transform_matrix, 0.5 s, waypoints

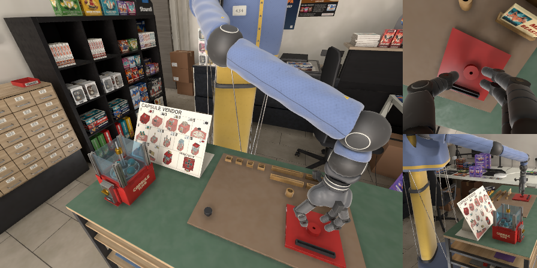R 890 144 72, 0 2 -100, 2 100 2, 48, tips 0 -36 177, 15 35 178, -15 34 178. Base. Camera 1244 -208 650, -84 -4 -55, -3 100 -2
matrix: -1.000 0.025 0.002 0.890 0.025 0.999 0.023 0.144 -0.001 0.023 -1.000 0.072; gripper: 0.048; thumb: 0.000 -0.036 0.177; index: 0.015 0.035 0.178; middle: -0.015 0.034 0.178
base: 0.000 0.000 0.000

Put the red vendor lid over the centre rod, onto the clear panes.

matrix: -1.000 0.025 0.002 0.891 0.025 0.999 0.023 0.146 -0.001 0.023 -1.000 0.045; gripper: 0.047; middle: -0.015 0.035 0.178
base: 0.000 0.000 0.001
